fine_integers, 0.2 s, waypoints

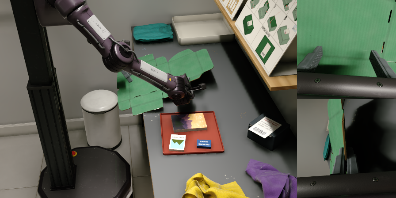R 560 -64 877, 30 93 -23, 34 -33 -88, 2. L 293 67 842, 50 -22 -84, 0 -97 25, 90. Base. Camera 277 -1600 1870, 5 82 -57, 100 -9 -4
55954,-6427,87650,-18309,-1159,-5296,228,29278,6727,84188,27952,964,7482,9017,0,0,0

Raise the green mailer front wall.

55780,-6260,87540,-18333,-1647,-6051,37,32415,7052,84596,28664,612,9188,9017,-5,5,-1
